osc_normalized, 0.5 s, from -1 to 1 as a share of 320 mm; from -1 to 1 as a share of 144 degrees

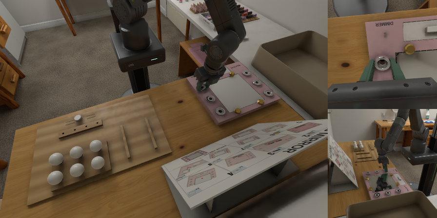R 458 192 47, -20 0 -98, -2 100 0, 36. Base. Camera 858 -136 553, -56 19 -81, 36 93 -3

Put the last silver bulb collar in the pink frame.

[-0.009, -0.001, -0.018, 0.000, -0.064, 0.000, 1.00, 0.000, 0.000, 0.000]
